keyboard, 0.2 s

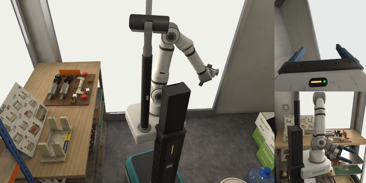R 517 810 1300, 39 27 88, -89 -12 43, 110. Base. Camera 1099, 0 62 78, 100 -1 0

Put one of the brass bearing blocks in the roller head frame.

B 47 0 0.0
